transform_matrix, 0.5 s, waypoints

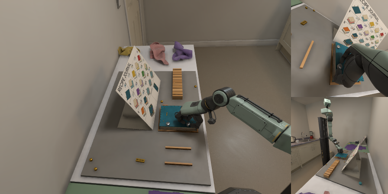R 427 -266 46, 2 -2 -100, 92 -39 3, 12, tips 22 35 129, 23 78 130, 8 52 89, -13 49 80. Base. Camera 499 372 817, 15 -73 -67, -99 -12 -8
matrix: 0.388 0.921 0.024 0.427 0.922 -0.387 -0.018 -0.266 -0.007 0.029 -1.000 0.046; gripper: 0.012; thumb: 0.022 0.035 0.129; index: 0.023 0.078 0.130; middle: 0.008 0.052 0.089; ring: -0.013 0.049 0.080
base: 0.000 0.000 0.000

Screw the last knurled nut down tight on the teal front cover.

matrix: -0.205 0.978 0.029 0.429 0.979 0.205 0.005 -0.266 -0.001 0.029 -1.000 0.045; index: 0.023 0.079 0.131; middle: 0.007 0.052 0.089; ring: -0.013 0.049 0.079
